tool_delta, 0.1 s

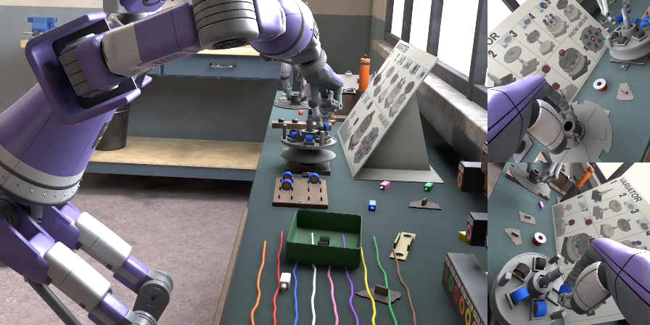R 181 289 1292, 12 99 -8, 59 0 81, 4, tips 15 33 124, 16 58 125, 6 45 63, -10 43 55. L 146 287 1593, 0 100 0, -83 0 56, 16, tips 15 -29 124, 23 -60 125, 6 -60 125, -10 -43 55. Base. Camera 400, 1 29 96, 100 -2 0

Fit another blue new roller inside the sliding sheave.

R502501513500500500496t501511497i502490497m500500500r500500500 L500500499500500500485t502481494i498510496m500510495r500500500 B500500500
